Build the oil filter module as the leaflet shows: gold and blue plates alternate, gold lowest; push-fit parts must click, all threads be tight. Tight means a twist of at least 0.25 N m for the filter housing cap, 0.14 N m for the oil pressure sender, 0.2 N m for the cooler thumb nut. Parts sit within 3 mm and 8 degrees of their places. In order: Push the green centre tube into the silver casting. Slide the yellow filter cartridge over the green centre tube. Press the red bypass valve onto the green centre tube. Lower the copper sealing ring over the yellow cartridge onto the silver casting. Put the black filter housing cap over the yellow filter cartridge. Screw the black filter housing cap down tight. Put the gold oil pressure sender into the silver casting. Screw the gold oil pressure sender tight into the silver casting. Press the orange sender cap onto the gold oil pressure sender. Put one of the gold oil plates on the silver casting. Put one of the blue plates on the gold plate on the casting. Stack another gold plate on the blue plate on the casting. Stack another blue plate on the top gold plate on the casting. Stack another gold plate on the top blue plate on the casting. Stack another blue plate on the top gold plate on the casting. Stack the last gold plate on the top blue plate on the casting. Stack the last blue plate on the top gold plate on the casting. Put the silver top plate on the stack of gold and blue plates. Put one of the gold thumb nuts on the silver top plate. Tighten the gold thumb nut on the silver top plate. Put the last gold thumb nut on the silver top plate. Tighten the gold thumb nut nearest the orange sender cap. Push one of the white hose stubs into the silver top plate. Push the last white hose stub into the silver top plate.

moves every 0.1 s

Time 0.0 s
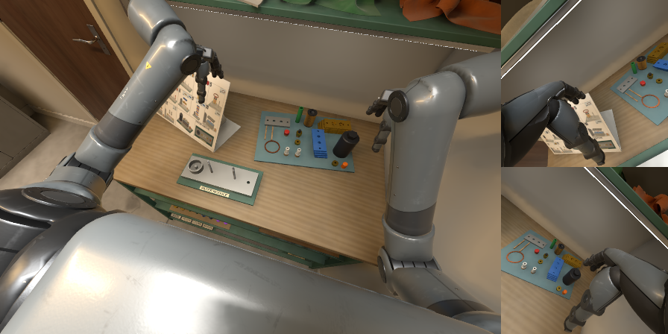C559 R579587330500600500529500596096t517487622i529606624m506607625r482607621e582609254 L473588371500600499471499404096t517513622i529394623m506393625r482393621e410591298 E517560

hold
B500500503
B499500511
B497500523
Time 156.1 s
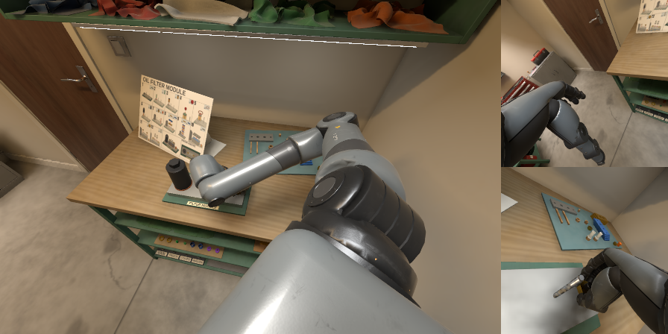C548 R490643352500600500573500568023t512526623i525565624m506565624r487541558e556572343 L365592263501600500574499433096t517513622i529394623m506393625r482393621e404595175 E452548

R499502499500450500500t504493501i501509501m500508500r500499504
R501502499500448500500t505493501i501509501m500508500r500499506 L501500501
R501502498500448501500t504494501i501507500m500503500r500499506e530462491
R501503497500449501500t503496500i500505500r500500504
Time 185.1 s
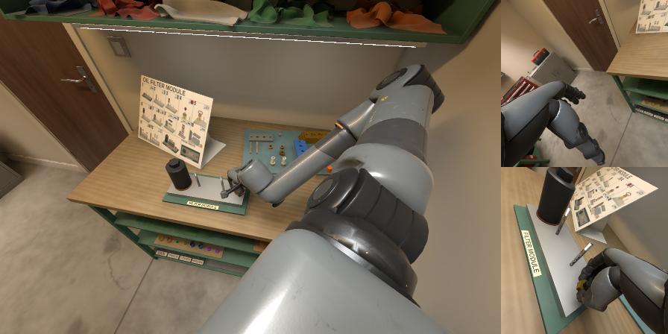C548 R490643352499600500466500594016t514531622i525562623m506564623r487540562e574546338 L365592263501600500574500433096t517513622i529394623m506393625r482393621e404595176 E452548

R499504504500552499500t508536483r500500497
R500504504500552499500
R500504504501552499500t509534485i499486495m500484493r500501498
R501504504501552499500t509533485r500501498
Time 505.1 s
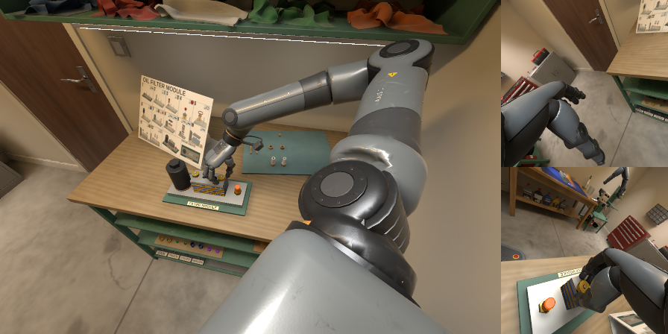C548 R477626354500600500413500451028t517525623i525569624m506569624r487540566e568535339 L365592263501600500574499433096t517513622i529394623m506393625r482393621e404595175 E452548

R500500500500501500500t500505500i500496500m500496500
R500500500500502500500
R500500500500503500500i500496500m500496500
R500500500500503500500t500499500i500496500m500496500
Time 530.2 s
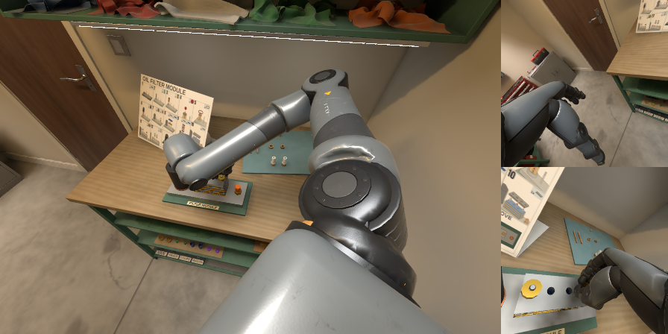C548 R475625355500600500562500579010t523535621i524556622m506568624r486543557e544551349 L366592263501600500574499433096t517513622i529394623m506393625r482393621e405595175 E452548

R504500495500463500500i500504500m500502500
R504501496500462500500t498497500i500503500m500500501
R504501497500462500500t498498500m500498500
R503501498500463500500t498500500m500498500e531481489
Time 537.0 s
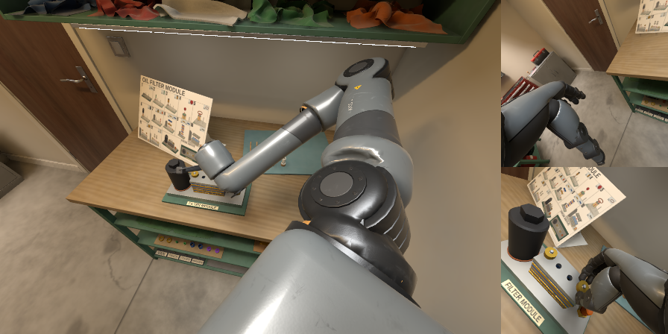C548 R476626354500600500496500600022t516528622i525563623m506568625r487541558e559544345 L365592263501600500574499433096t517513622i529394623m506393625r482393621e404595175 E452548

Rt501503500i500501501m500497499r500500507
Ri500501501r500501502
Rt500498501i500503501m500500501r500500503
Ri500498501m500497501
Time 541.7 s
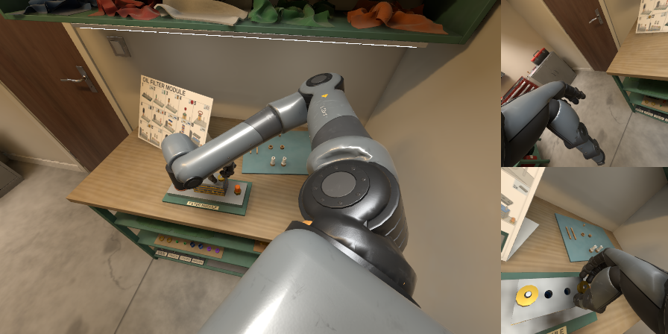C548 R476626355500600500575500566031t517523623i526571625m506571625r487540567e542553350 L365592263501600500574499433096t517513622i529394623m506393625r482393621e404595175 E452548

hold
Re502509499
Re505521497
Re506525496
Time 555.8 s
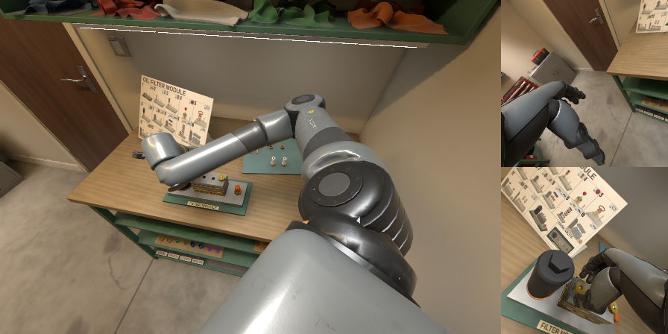C548 R453623358500600500524500597032t517522623i526571624m506570624r487540567e536563349 L365592263501600500574499433096t517513622i529394623m506393625r482393621e404595175 E452548

R500486499500484500500
R501489501500486500500 L500500501
R501492501500489500500
R501496500500493500500
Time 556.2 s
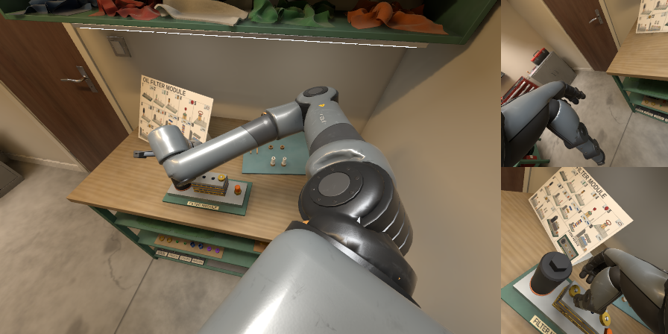C548 R453618358500600500504500600032t517522623i526571624m506570624r487540567e541559349 L365592263501600500574499433096t517513622i529394623m506393625r482393621e404595175 E452548

R500499499 L500500499
hold
hold
hold
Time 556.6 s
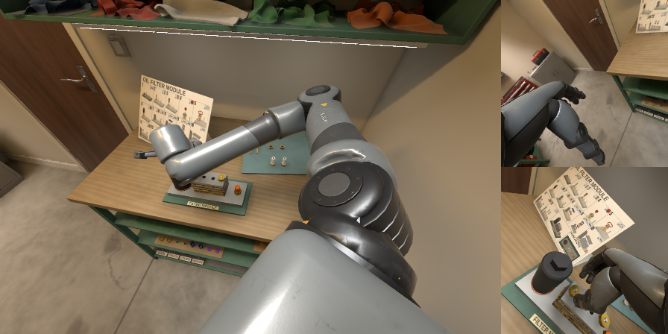C548 R453618358500600500501500600032t517522623i526571624m506570624r487540567e542559349 L365592263501600500574499433096t517513622i529394623m506393625r482393621e405595175 E452548

R500500500e502513498
Re502531494
R500500501e503540491
Re501542488
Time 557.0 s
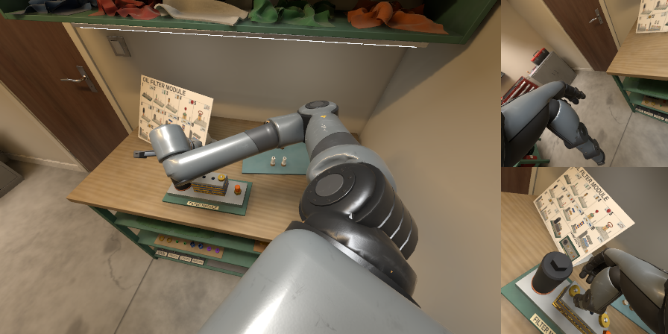C548 R453617358500600500501500600032t517522623i526571624m506570624r487540567e543569347 L365592263501600500574499433096t517513622i529394623m506393625r482393621e404595175 E452548

Re499544484
Re497545481
Re494544478
Re491542475
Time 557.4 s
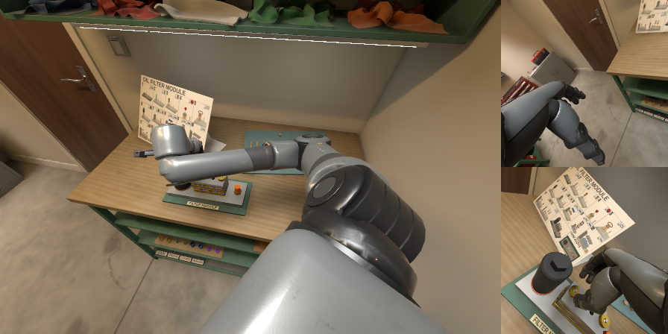C548 R453617358500600500501500600032t517522623i526571624m506570624r487540567e541588339 L365592263501600500574499433096t517513622i529394623m506393625r482393621e404595175 E452548

Re489540472
R500500500e487538470
Re484535469
Re482532467
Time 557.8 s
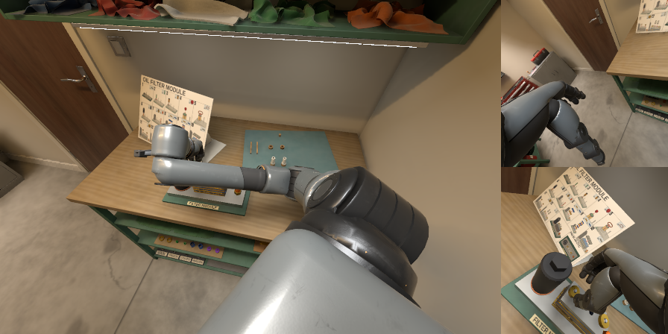C548 R453617358500600500501500600032t517522623i526571624m506570624r487540567e536604326 L365592263501600500574499433096t517513622i529394623m506393625r482393621e404595175 E452548

Re481528465
R500500500e479524463
Re478521462
R500500500500500501500e476517461
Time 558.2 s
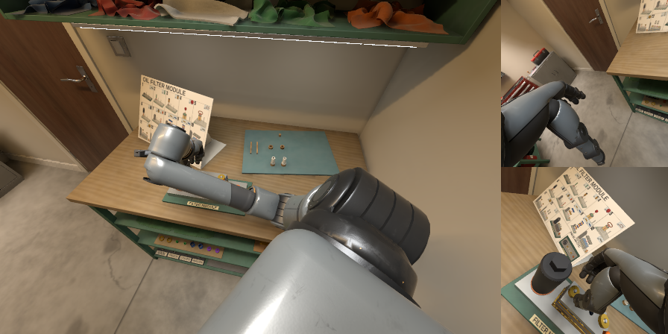C548 R453617358501600500501500600032t517522623i526571624m506570624r487540567e526615311 L365592263501600500574499433096t517513622i529394623m506393625r482393621e404595175 E452548

Re474513461
R500500500501501500500e478508468
Re488503483
hold
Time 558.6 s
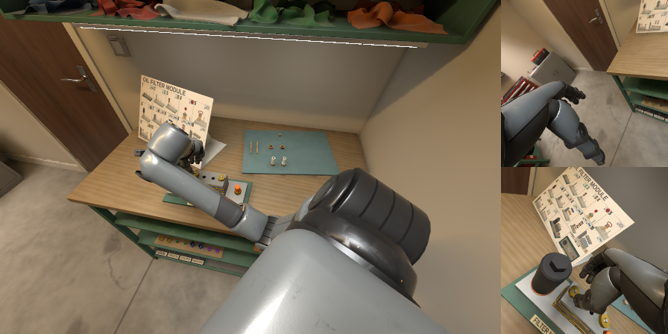C548 R453617358500600500502500600032t517522623i526571624m506570624r487540567e518619298 L365592263501600500574499433096t517513622i529394623m506393625r482393621e405595175 E452548

hold
R505497502t500495500i500505500m500506500
R511495504
R523496509500501500500
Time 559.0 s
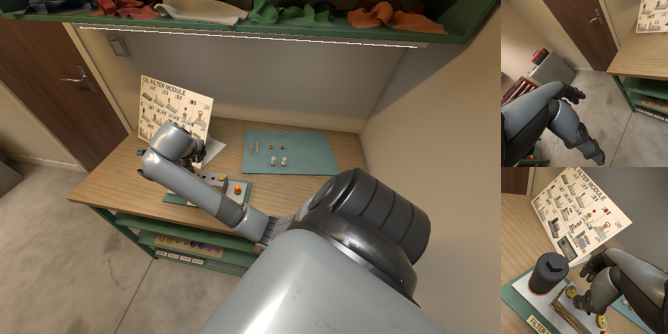C548 R455616359500600500502500600039t517519623i526574624m506575624r487540567e519619298 L365592263501600500574499433096t517513622i529394623m506393625r482393621e404595175 E452548

R535499513500502500500
R544504517500503500500e532504502
R548507518500503500500e536503501
R550508519500503500500
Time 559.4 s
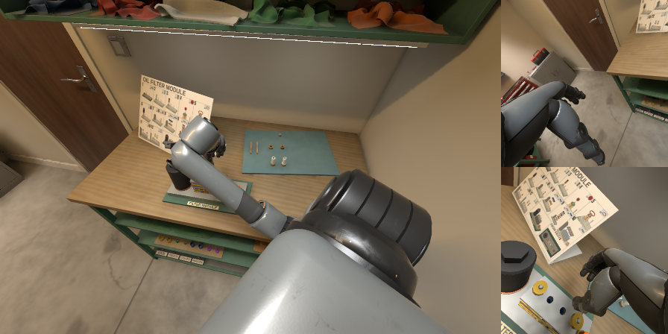C548 R472618366500600500505500600042t517518623i526575624m506576624r487540567e531621298 L365592263501600500574499433096t517513622i529394623m506393625r482393621e404595175 E452548

R549508519500503500500
R548509518500503499500
R549509518500503499500
R550509519500503500500
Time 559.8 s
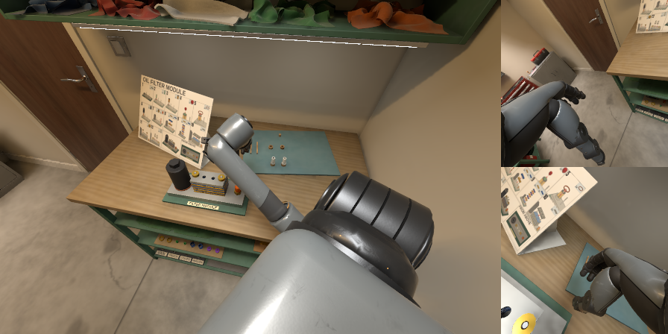C548 R494621374500600500510500600042t517518623i526576624m506576624r487540567e543622294 L365592263501600500574499433096t517513622i529394623m506393625r482393621e405595175 E452548

R549509519500503500500
R549509518e525497493
R549509518501503500500e525496494
R549509518501503500500
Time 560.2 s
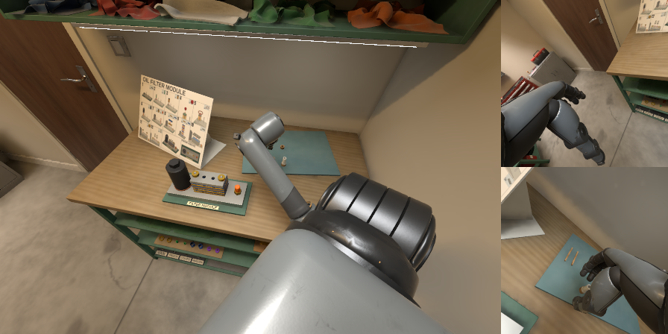C548 R515625382499600500513500599042t517518623i526576624m506576624r487540567e553620291 L365592263501600500574499433096t517513622i529394623m506393625r482393621e404595175 E452548

R548510518500503499500
R544511517500503499500
R538512515
R528513511501502500500
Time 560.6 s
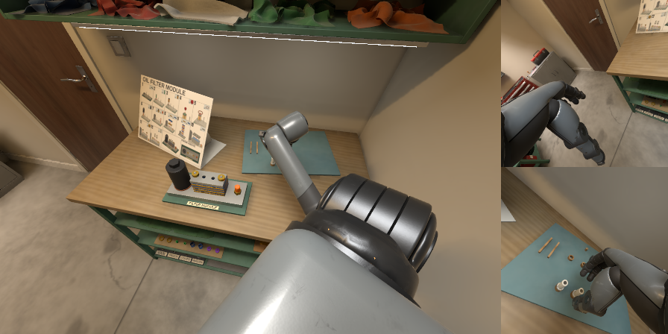C548 R534630389500600499517501599042t517518623i526576624m506576624r487540567e560619289 L365592263501600500574499433096t517513622i529394623m506393625r482393621e404595175 E452548

R517511506
R508508502
R502504501
R500501500
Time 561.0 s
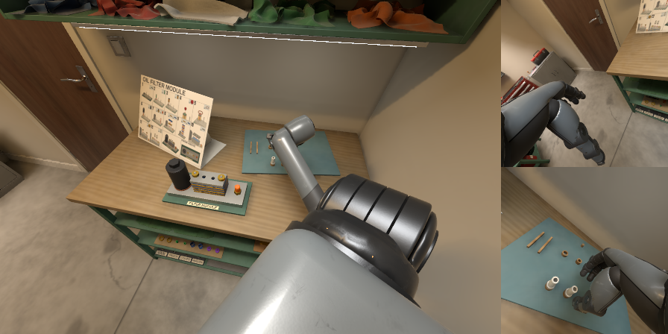C548 R539634391500600500518500598042t517518623i526576624m506576624r487540567e561619288 L365592263501600500574499433096t517513622i529394623m506393625r482393621e404595175 E452548

hold
hold
R499505500t500502500i500499500m500498500
R498511501t500505500i500496500m500496500
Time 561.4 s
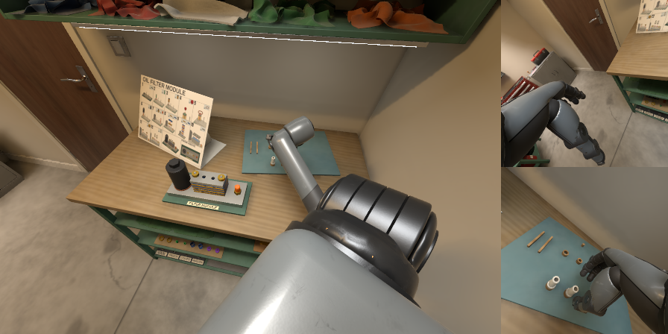C548 R539635391500600500518500598040t517519623i526575624m506575624r487540567e561619287 L365592263501600500574499433096t517513622i529394623m506393625r482393621e404595175 E452548

R497515501m500496500
R497516501i500496500m500496500
R498516501t500503500i500497500m500496500
R500516500i500497500m500496500
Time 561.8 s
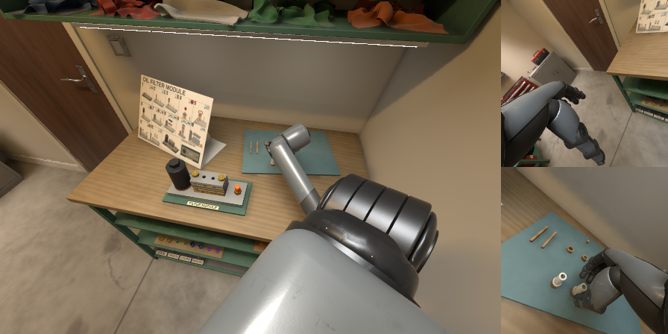C548 R538642392500600500518500598030t517523623i526570624m506570624r487540567e560619286 L365592263501600500574499433096t517513622i529394623m506393625r482393621e404595175 E452548

R500512500t500503500i500497500m500496500
R500507500i500497500m500496500
R500503500500501500500t500503500i500497500m500496500
Ri500497500m500496500
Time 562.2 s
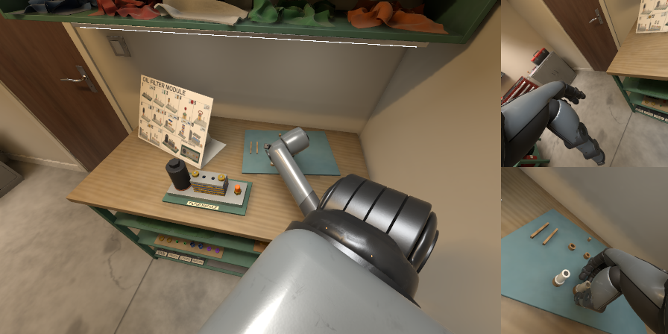C548 R538645392500600500519500598023t517526623i525566624m506565624r487540567e559620285 L365592263501600500574499433096t517513622i529394623m506393625r482393621e404595175 E452548

Rt500503500i500497500m500496500
Rt500503500i500497500m500496500
Rt500503500i500497500m500495500
Rt500503500i500497500m500495500
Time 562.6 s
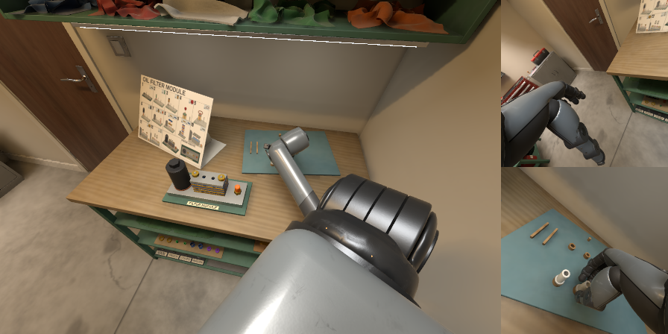C548 R538645392500600500519500598015t517529623i525563624m506559624r487540567e559620285 L365592263501600500574499433096t517513622i529394623m506393625r482393621e404595175 E452548

Rt500503500i500497500m500495500
Rt500503500i500497500m500495500
Rt500503500i500497500m500498500
Rt500499500i500497500m500501499
